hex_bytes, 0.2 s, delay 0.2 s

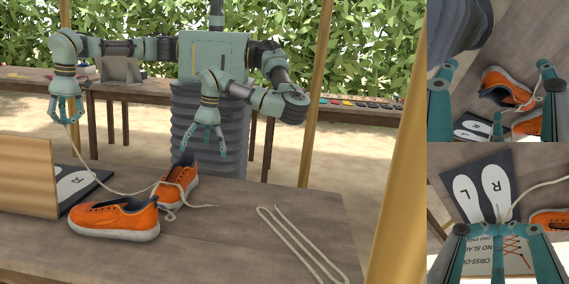R -446 306 1037, -10 100 0, 54 6 -84, 0, tips 0 -6 134, 6 5 134, -6 4 135. L -14 407 1152, -8 100 -3, 82 4 -57, 142, tips 0 81 147, 71 -41 146, -71 -41 147. Base. Camera 535, 1 32 95, 100 -5 0

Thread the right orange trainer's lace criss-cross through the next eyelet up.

9D28D68AE81F7AB9C0FFF800800800800800800800800800800800800800800800000800800800800800800800800800800800800
